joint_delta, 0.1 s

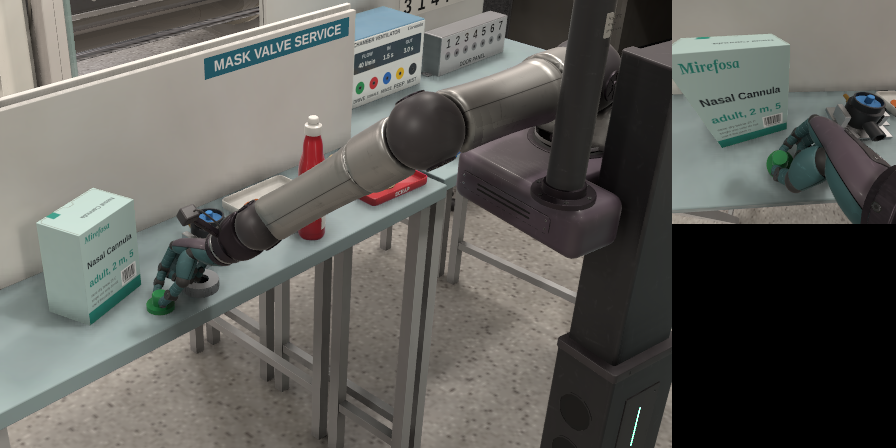R joints -97 89 -48 80 -16 -5 141, 397 559 922, 9 57 -82, 99 -16 0, 10, tips 16 28 124, 15 63 125, 7 44 65, -10 41 58, -21 41 53. Torso joints 888. Base. Camera -785 1077 1784, 70 -51 -50, -58 -81 3

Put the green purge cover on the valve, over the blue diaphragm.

R500496501502499500499490t502517495i503483494m500500498r500500499l500500499
